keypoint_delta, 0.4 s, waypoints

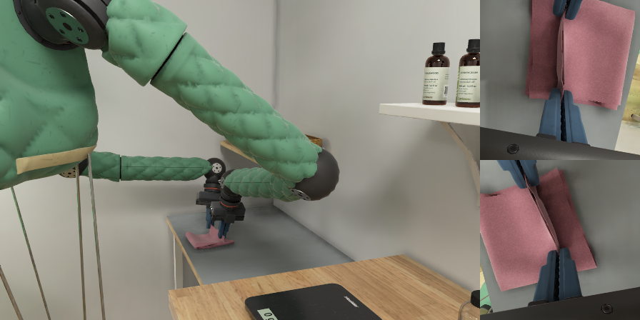R -61 525 1404, -20 94 26, 94 12 31, 2. L -108 525 1495, -6 94 -35, -93 -18 -31, 2. Base. Camera 1360, 0 18 98, 100 0 0

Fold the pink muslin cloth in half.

R508503505512502503504500501 L511505506495497498495499498 B500500500
